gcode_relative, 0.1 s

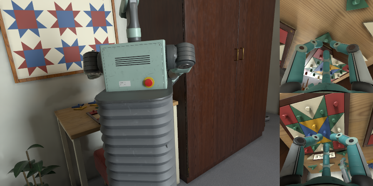R 524 58 99, 0 0 -100, 0 100 0, 22, tips 0 -19 146, 16 9 146, -16 9 146. L 606 218 66, -1 0 -100, 96 27 -1, 22, tips 0 19 147, 17 -10 147, -16 -10 146. Base. Camera -844 -152 462, 95 16 -26, 15 -99 -9

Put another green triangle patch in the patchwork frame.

T1 G91 G1 X0.0 Y0.0 Z0.0 A0.0 B0.0 C0.0 S22.0
T2 G91 G1 X0.8 Y-0.1 Z-9.2 A0.0 B0.0 C0.0 S21.8
